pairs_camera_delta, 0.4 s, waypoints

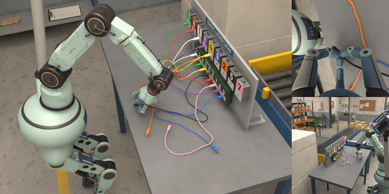R -28 38 1695, -39 46 80, 76 65 0, 3, tips 0 -9 130, 8 2 132, -10 4 132. Base. Camera 2088, -6 -72 -70

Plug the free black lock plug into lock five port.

position x=+51 y=-35 z=-52 rotation rx=-8.8 ry=+28.5 rz=+10.6 grip=-3 thumb thumb_x=+0 thumb_y=+7 thumb_z=-3 index index_x=-12 index_y=-5 index_z=-9 middle middle_x=+12 middle_y=-5 middle_z=-8 | base forward=+0 left=+0 turn_left=+0.0
